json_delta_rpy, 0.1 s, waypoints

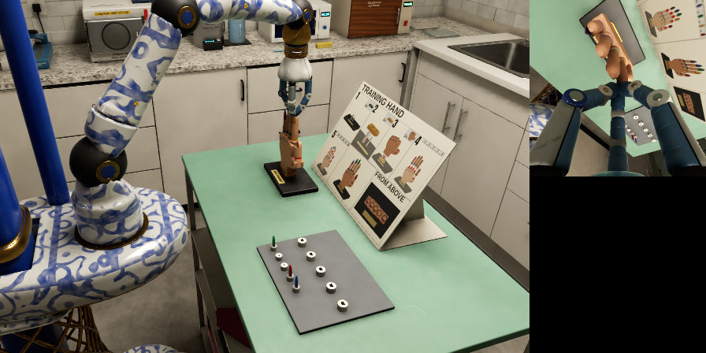R 557 180 230, 0 0 -100, 49 -87 0, 0, tips 0 -6 146, 7 4 147, -6 4 146. Base. Camera 133 -892 715, 26 82 -52, 95 -30 1

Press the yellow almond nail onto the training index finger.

{"arm": {"position": {"x": -0.6, "y": -0.3, "z": -4.3}, "rotation": {"roll": 0.0, "pitch": 0.0, "yaw": 0.5}, "thumb": {"thumb_x": 1.0, "thumb_y": 9.6, "thumb_z": -5.6}, "index": {"index_x": -13.9, "index_y": -8.0, "index_z": -8.9}, "middle": {"middle_x": 11.9, "middle_y": -6.0, "middle_z": -7.9}}, "base": {"forward": 0.4, "left": 0.1, "turn_left": 0.1}}
